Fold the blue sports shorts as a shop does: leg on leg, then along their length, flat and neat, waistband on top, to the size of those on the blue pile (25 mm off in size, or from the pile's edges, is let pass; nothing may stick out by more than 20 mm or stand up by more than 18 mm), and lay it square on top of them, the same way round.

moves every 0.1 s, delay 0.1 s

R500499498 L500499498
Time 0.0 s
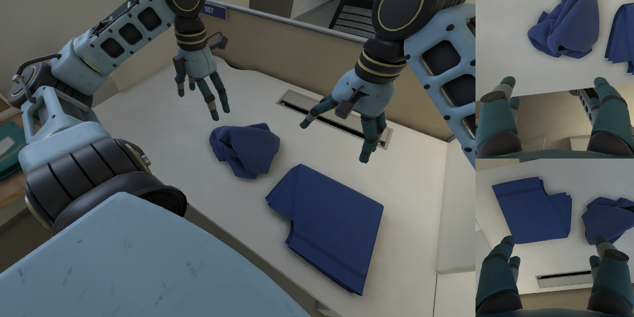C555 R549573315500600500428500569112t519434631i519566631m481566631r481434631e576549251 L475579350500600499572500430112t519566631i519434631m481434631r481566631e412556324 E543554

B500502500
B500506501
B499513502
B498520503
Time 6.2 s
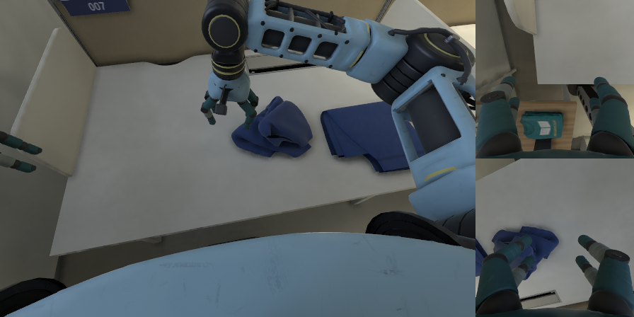C562 R495595327499600500402499519065t519460631i519541631m481541631r481459631e570551312 L387576287501600500599499516112t519566631i519434631m481434631r481566631e370554220 E490562

R551531502500513500500t500498500i500502500m500502500r500498500
R548529502500513500500
R534521501499509499500
R519511500
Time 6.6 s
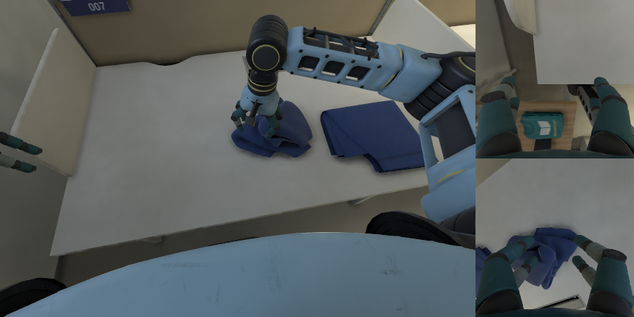C562 R511605328499600501406499533060t519461631i519538631m481538631r481462631e585556306 L387576287501600500599499516112t519566631i519434631m481434631r481566631e370554220 E490562

hold
hold
hold
hold
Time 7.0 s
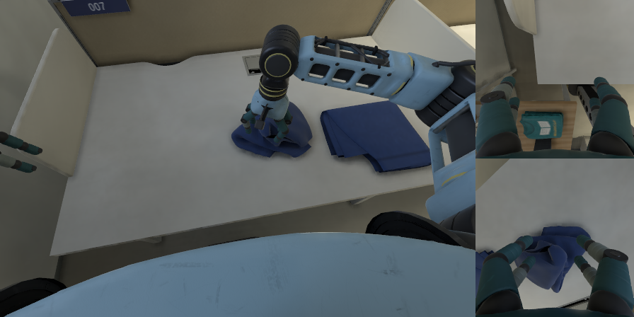C562 R516608328500600500407500537064t519460631i519540631m481540631r481460631e589557304 L387577287501600500599499516112t519566631i519434631m481434631r481566631e370554221 E490562

hold
hold
R501499499
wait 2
R500515500
R499532501
R498545502e496514500
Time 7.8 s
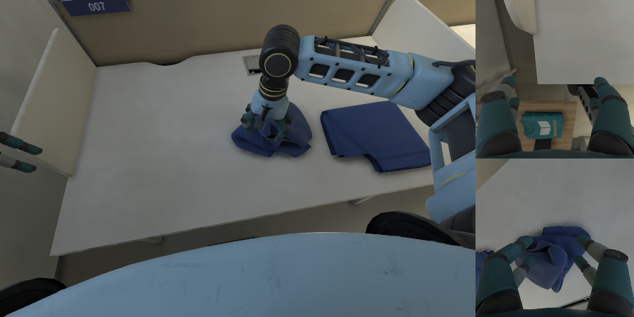C562 R516609328500600500407500537064t519460631i519540631m481540631r481460631e588557304 L387576287501600500599500516112t519566631i519434631m481434631r481566631e370554221 E490562

R498549503
R498549503
R498548502
R498544501501500501500
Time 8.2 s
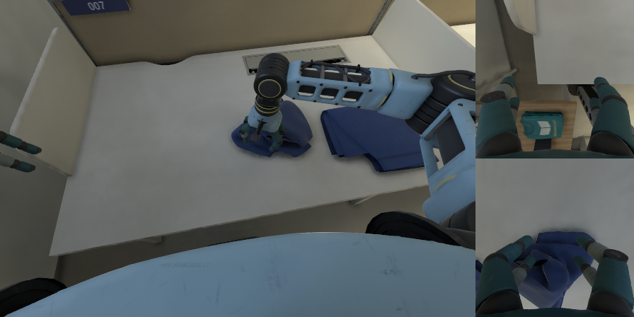C562 R515624329501600499407501537064t519460631i519540631m481540631r481460631e587562304 L387576287501600500599500516112t519566631i519434631m481434631r481566631e370554221 E490562

R499538501
R500530500
R501522500
R501513499
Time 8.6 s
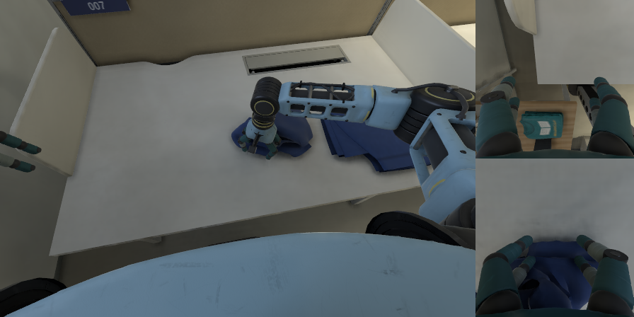C562 R514637330500600499407500537064t519460631i519540631m481540631r481460631e584567303 L387576287501600500599500516112t519566631i519434631m481434631r481566631e370554221 E490562

hold
hold
hold
R501503500
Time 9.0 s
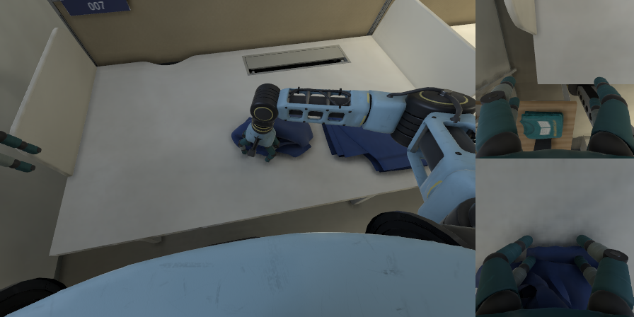C562 R514640330500600500407500537064t519460631i519540631m481540631r481460631e584569303 L387576287501600500599500516112t519566631i519434631m481434631r481566631e370554221 E490562

R501505500
hold
hold
hold
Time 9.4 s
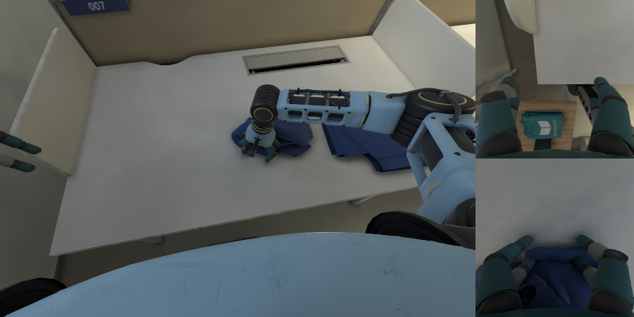C562 R514641331500600500407500537064t519460631i519540631m481540631r481460631e584569303 L387576287501600500599499516112t519566631i519434631m481434631r481566631e370554221 E490562

hold
Rt500512500i500488500m500488500r500512500
hold
Rt500501500i500498500m500498500r500502500
Rt500508498i500486497m500484497r500515497
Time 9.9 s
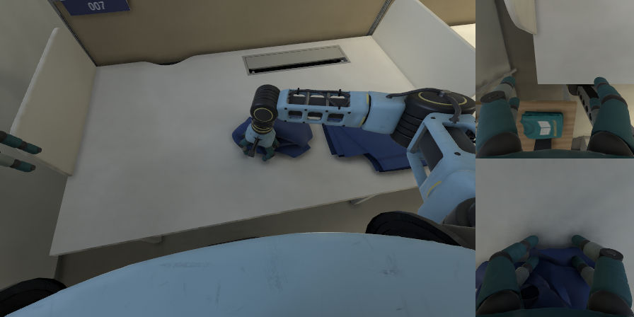C562 R514641331500600501407499537045t519470631i519531631m481534631r481467631e584569303 L387576287501600500599499516112t519566631i519434631m481434631r481566631e370554221 E490562

Rt500503500i500497500m500495500r500505500
hold
Rt500509498i500486497m500487498r500514497
Rt500499500i500501500m500500501r500500501
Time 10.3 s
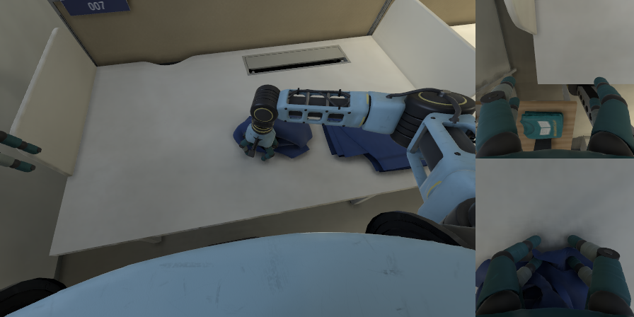C562 R514641331500600501407499537038t519473631i519527631m481528630r481472631e584569303 L387576287501600500599500516112t519566631i519434631m481434631r481566631e370554221 E490562

Rt500498500
Rt500495501m500506502r500494501
Rm500506502r500495501
hold
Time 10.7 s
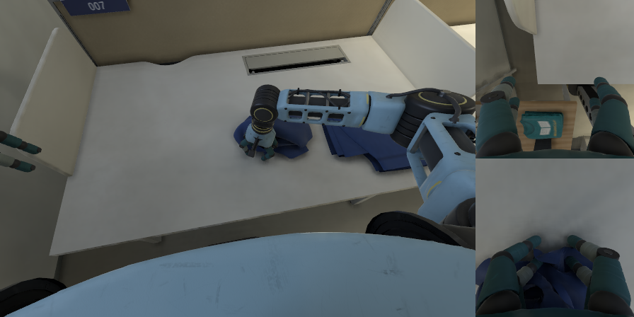C562 R514641331500600501407499537038t519472631i519527631m481525630r481473631e584569303 L387576287501600500599500516112t519566631i519434631m481434631r481566631e370554221 E490562

Rm500506501
Rm500506501r500497500
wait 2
Rt500501500i500499500m500503501r500499500
Rt500511500i500490500m500490501r500511500
Rm500489500r500512500
Rt500505500i500495500r500511500
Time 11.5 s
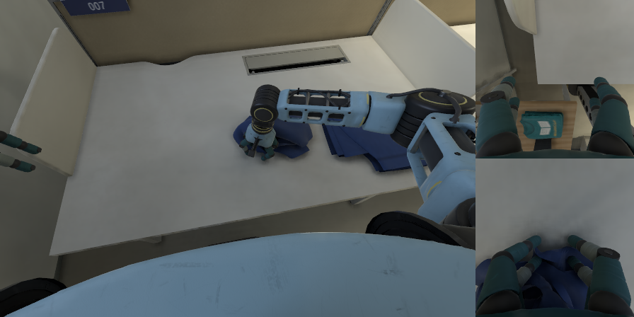C562 R514641331499600501407499537034t519475631i519525631m481527631r481472631e584569303 L387576287501600500599500516112t519566631i519434631m481434631r481566631e369554221 E490562

Rt500503500i500496500r500505500
Rt500506498i500492497m500491497r500509497
Rt500516493i500477490m500477490r500523490
Rt500504499i500493498m500493498r500509498
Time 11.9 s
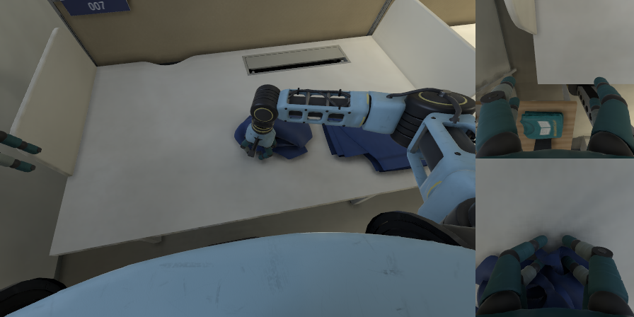C562 R514641331500600501407499537018t519483631i519517630m481519631r481480631e584569303 L387576287501600500599499516112t519566631i519434631m481434631r481566631e370554221 E490562

Rt500507498i500488496m500486495r500516495
Rt500491504i500511505m500506504r500494503
Rm500507504r500493503
Ri500511504m500508504r500492503
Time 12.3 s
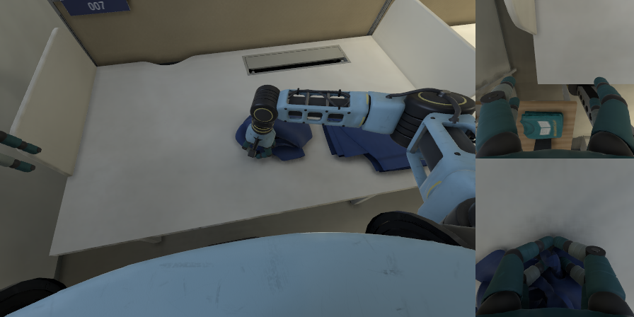C562 R514641331500600501407500537000t519490629i519506627m481513629r481488629e584569303 L387576287501600500599500516112t519566631i519434631m481434631r481566631e370554221 E490562

hold
Rm500507502
Rt500505500i500496500m500497501r500505500
Rm500495500r500506500
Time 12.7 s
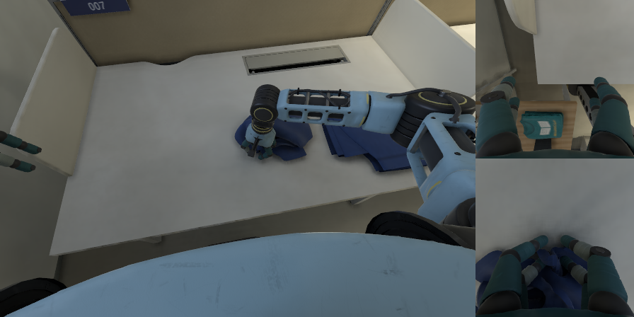C562 R514641331500600501407499537017t519483631i519516631m481516631r481482632e584569303 L387576287501600500599499516112t519566631i519434631m481434631r481566631e370554221 E490562

Rt500505500i500495500r500506499
Rt500505500i500495500m500494500r500507499
Rt500505500i500496500m500499500
Rt500505500i500495500r500506499
